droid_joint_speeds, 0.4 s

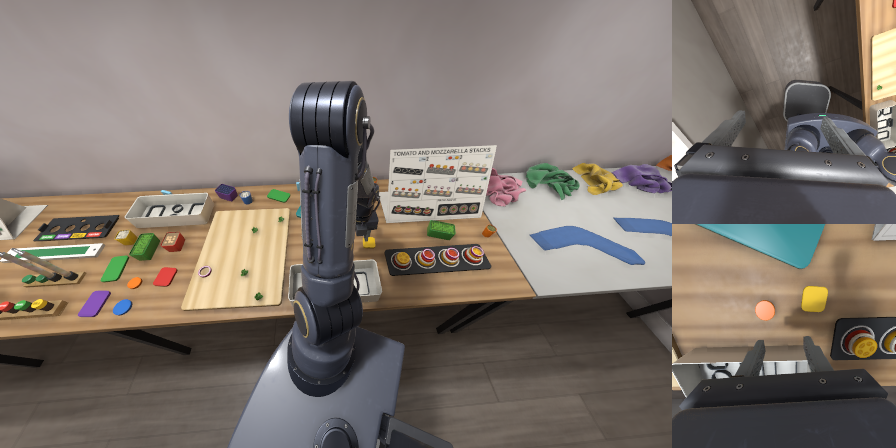R joints 41 11 -50 123 16 31 -39, 78 -513 875, 0 0 -100, -89 -46 0, 55. L joints 68 -13 66 81 -8 103 -5, 334 270 1249, 0 0 -100, 0 -100 0, 110. Torso joints 517. Base. Head -70 52. Camera -4 -72 1524, 21 -58 -79, -94 -34 0

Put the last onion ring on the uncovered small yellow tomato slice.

[-0.96, 0.00, -0.11, 0.11, -0.54, -0.07, 1.26, 0.50, 0.00, 0.00, 0.01, -0.01, 0.00, 0.01, 0.00, 0.00, -0.002, 0.000, 0.000, 0.000, 0.00, 0.00]
